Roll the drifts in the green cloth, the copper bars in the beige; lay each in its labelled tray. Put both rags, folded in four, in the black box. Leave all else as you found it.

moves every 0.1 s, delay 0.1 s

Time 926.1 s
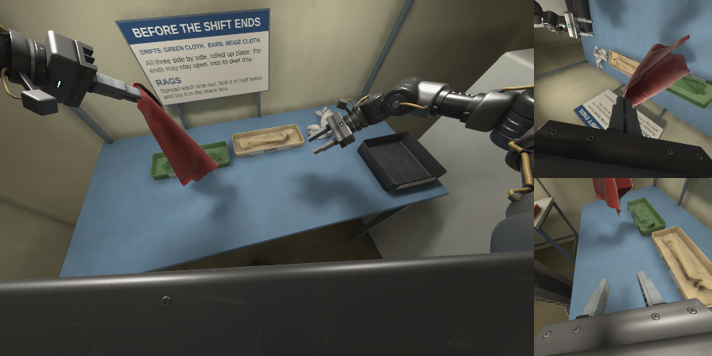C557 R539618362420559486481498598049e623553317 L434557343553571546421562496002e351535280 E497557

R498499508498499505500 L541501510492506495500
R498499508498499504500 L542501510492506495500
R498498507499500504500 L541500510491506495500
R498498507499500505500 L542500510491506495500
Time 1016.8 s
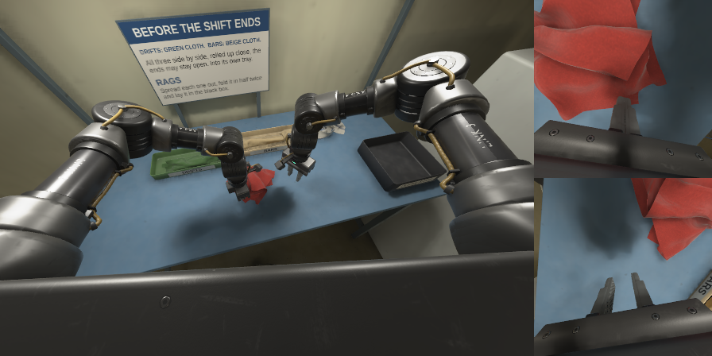C557 R526649348500600500425500566030e578550336 L474665334500600500536500407000e421568327 E497557

L497490497500502500500
L497489496
L497489497501502500500
L498490497
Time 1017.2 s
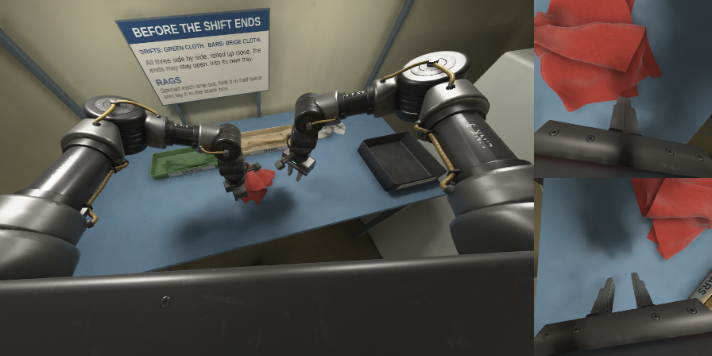C557 R526649348500600500425500566030e578550336 L472661333500600500534500406000e418565328 E497557

L498491497500502500500
hold
hold
L500500500
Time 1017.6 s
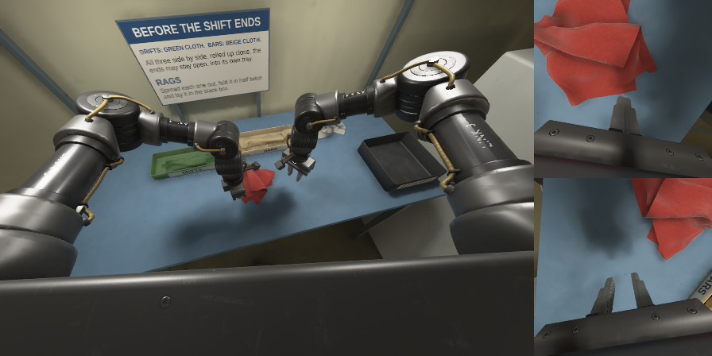C557 R526649348500600500425500566030e578550336 L472658332500600500532500405000e418563328 E497557

hold
L500501500500500500510
L501505500500498500500
L503508501500497500520
L504510502500496500500
L504510503500496500510
